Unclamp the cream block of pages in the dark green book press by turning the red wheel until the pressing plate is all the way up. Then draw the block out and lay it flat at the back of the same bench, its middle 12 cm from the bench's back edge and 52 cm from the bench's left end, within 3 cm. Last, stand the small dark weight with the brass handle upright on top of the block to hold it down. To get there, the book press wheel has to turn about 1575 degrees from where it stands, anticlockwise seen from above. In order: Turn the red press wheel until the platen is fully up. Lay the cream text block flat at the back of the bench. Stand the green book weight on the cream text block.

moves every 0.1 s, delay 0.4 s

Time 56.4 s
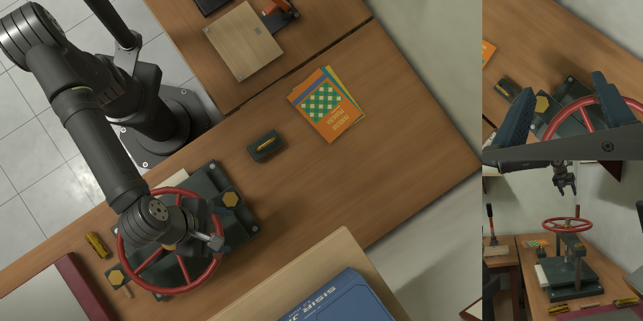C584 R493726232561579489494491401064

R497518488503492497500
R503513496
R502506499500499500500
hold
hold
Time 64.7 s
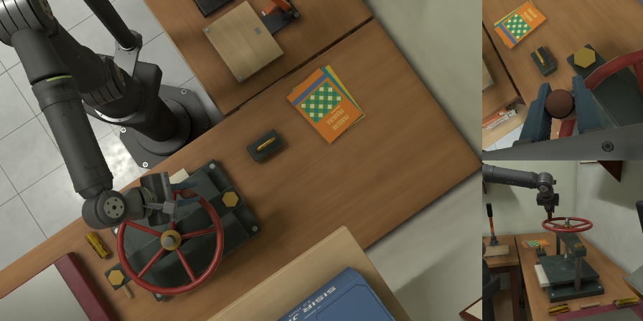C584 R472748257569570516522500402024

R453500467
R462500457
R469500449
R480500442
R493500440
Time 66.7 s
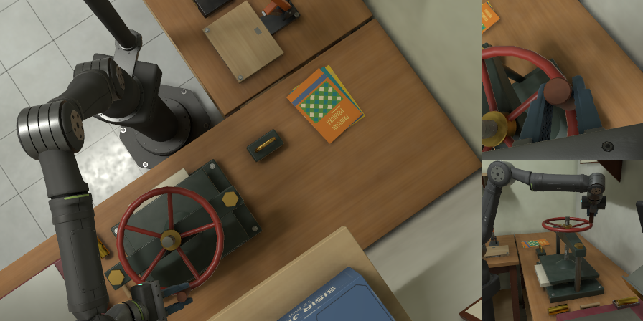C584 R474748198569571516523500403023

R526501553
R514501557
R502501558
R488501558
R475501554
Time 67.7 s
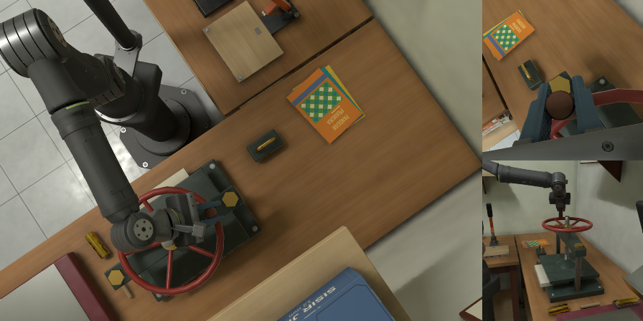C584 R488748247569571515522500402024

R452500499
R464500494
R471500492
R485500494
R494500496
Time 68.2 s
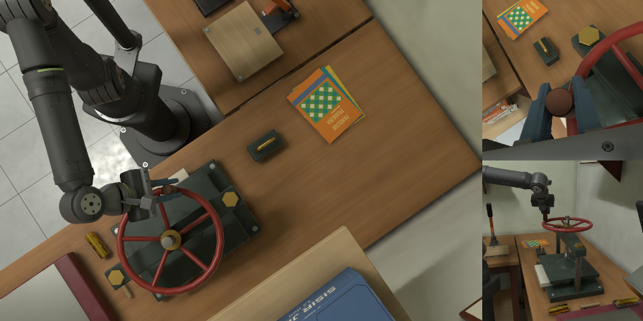C584 R462748258569570516522500402023

hold
hold
R489500493
R477500487
R466500475
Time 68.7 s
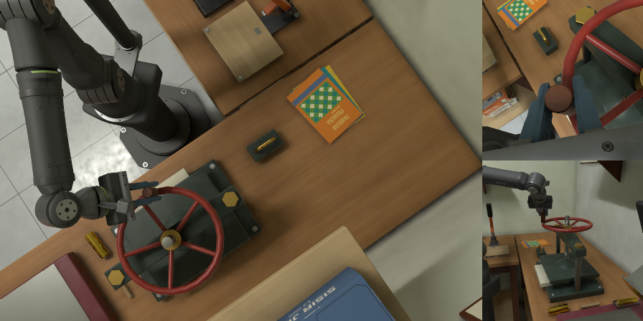C584 R452748256569571515522500402024

R462500465
R464500451
R475500445
R487500439
R499500437
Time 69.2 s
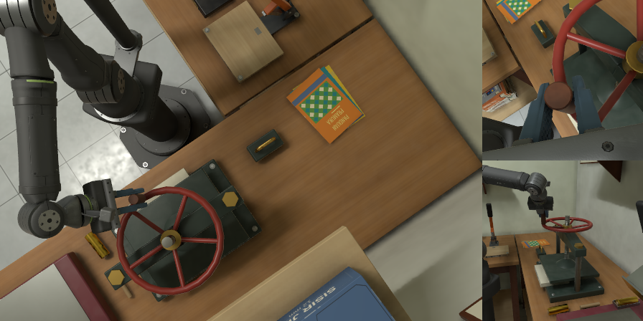C584 R441748250569570516523500403024

R511500439
R521501442
R532501446
R540501452
R548501460
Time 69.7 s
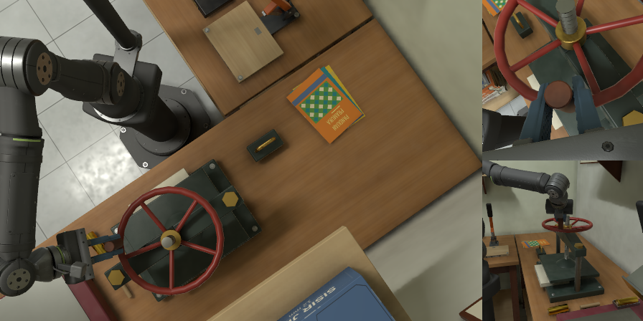C584 R430747222569570516523500403024

R554501469
R558501481
R560501490
R559501502
R558501511
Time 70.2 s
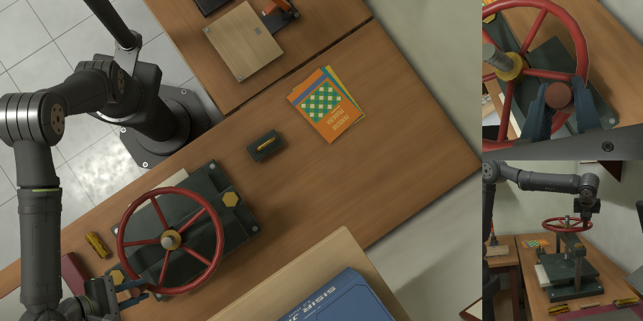C584 R448747198569571516523500403024

R555501521
R551501529
R546500538
R538500544
R527501551
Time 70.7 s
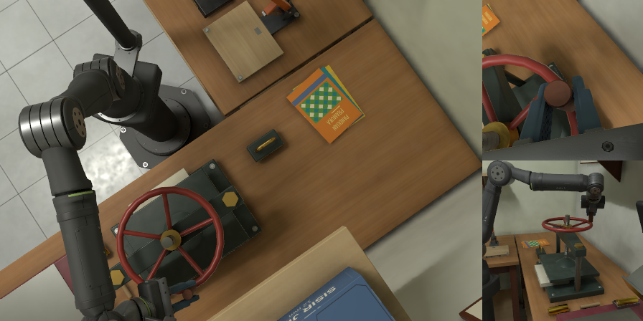C584 R477748200569571516522500403023

R517501557
R504501560
R491501559
R477501555
R467500548
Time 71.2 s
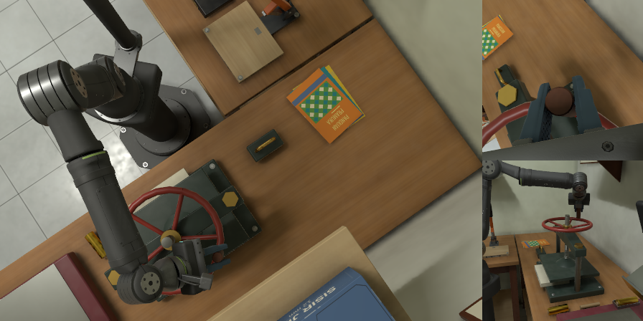C584 R494747222569571515521500402024

R457500541
R450500533
R446500522
R443500512
R443500500
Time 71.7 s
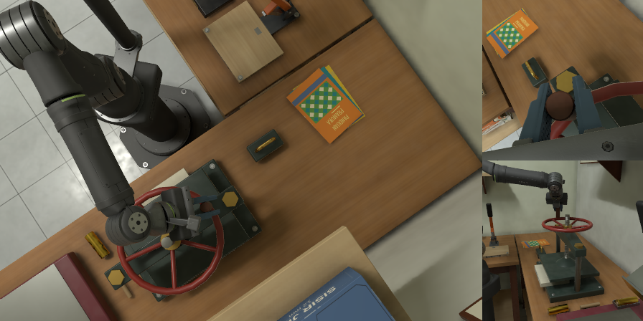C584 R484748250569571516522500402024

R443500490
R446500478
R451500468
R458500458
R466500450
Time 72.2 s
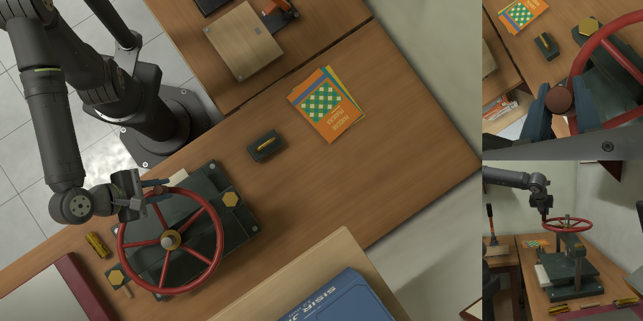C584 R455748257569570516522500402024

R477500443
R490500439
R503500438
R513500439
R524500444
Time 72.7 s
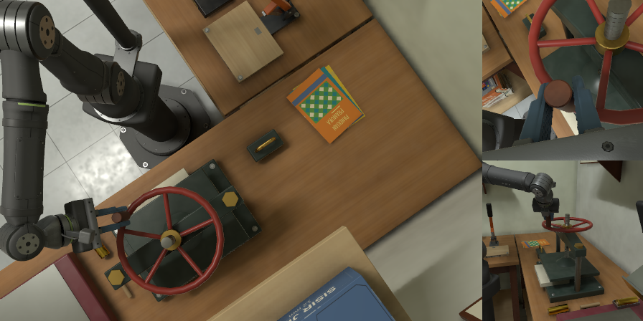C584 R432748239569570516523500403024

R532501448
R542501456
R549501464
R554501473
R558501483
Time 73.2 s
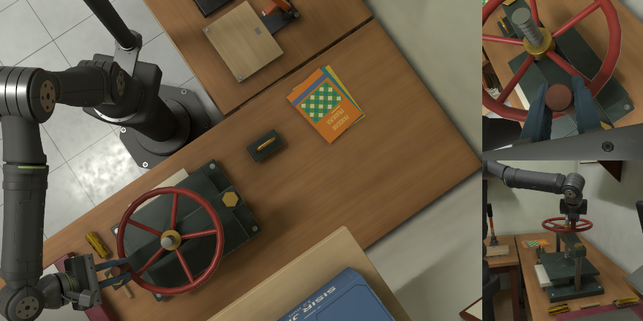C584 R436747209569571516523500403024

R559501495
R559501504
R556500514
R554501523
R550501532
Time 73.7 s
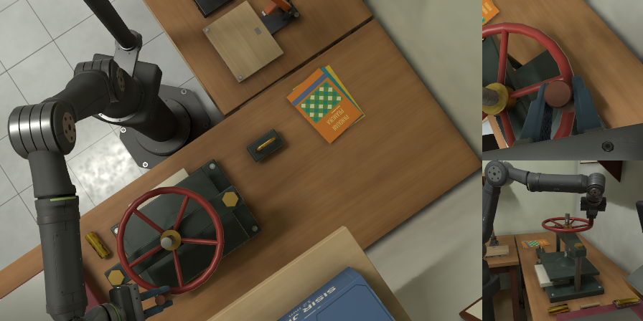C584 R462748195569571516522500403023

R544501539
R535501547
R527501554
R513501558
R501501560
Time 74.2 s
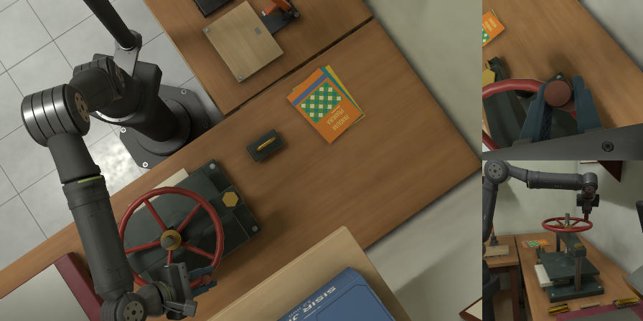C584 R487748208569571515522500402023

R487501557
R475501554
R463500547
R456500539
R448500531
